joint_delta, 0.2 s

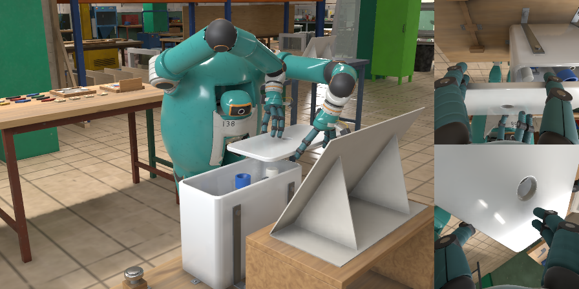R joints 125 24 -93 115 -82 88 -50, 328 2 362, 30 -33 -90, 89 -24 39, 93, tips 0 -57 145, 12 53 147, -12 52 147. L joints 94 31 -69 63 -73 102 -31, 482 51 339, -37 -7 -93, 11 -99 3, 126, tips 0 75 146, 12 -74 147, -12 -74 147. Torso joints 480. Base. Camera 1458 -928 774, -81 51 -29, 54 84 -2

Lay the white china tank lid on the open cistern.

R501506500486494503501485t500535498i500500500m500500500 L498502502520510504507500t500499500m500503502 T501 B505467499
